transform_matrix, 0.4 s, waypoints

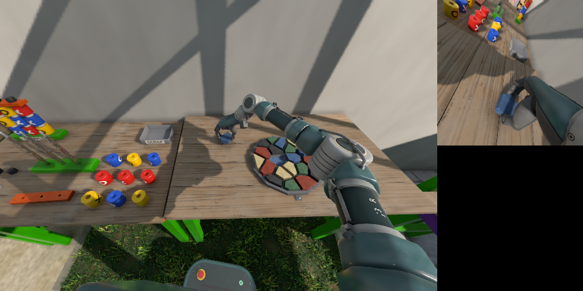R 644 54 43, 0 -1 -100, 15 99 -1, 42, tips 15 18 124, 24 76 125, 6 75 125, -10 40 61, -21 39 55. Base. Camera 133 10 550, 66 10 -74, 15 -99 0
matrix: -0.989 0.150 -0.002 0.644 0.150 0.989 -0.006 0.054 0.001 -0.006 -1.000 0.043; gripper: 0.042; thumb: 0.015 0.018 0.124; index: 0.024 0.076 0.125; middle: 0.006 0.075 0.125; ring: -0.010 0.040 0.061; little: -0.021 0.039 0.055
base: 0.000 0.000 0.000

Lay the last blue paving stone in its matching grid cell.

matrix: -0.963 0.270 -0.004 0.626 0.270 0.963 -0.006 0.004 0.002 -0.007 -1.000 0.076; gripper: 0.028; thumb: 0.016 0.035 0.121; index: 0.023 0.066 0.123; middle: 0.006 0.067 0.123; ring: -0.010 0.041 0.057; little: -0.021 0.040 0.052
